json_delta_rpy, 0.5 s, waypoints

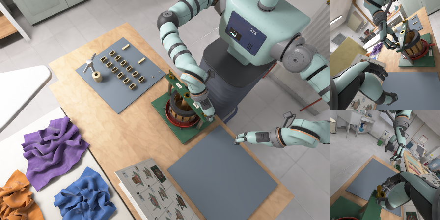R 454 159 214, -17 2 -99, 22 97 -2, 14, tips 12 24 104, 21 50 106, 6 52 105. L 432 335 241, 0 0 -100, -73 68 0, 44, tips 13 -11 104, 20 -68 105, 5 -68 105. Base. Camera 800 266 952, -28 -28 -92, -77 64 4

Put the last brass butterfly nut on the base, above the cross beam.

{"right": {"position": {"x": -0.3, "y": -0.3, "z": -7.5}, "rotation": {"roll": 0.4, "pitch": 0.3, "yaw": 0.0}, "grip": 0.00, "thumb": {"thumb_x": 1.5, "thumb_y": 7.1, "thumb_z": -2.0}, "index": {"index_x": -0.5, "index_y": -2.3, "index_z": -0.6}, "middle": {"middle_x": -0.8, "middle_y": -4.9, "middle_z": -2.8}}, "left": {"position": {"x": -0.8, "y": -0.4, "z": 0.3}, "grip": 0.56, "thumb": {"thumb_x": -0.3, "thumb_y": 0.8, "thumb_z": -0.2}, "index": {"index_x": 0.0, "index_y": -0.1, "index_z": 0.0}, "middle": {"middle_x": 0.0, "middle_y": -0.1, "middle_z": 0.0}}, "base": {"forward": -0.1, "left": -0.2, "turn_left": 0.0}}
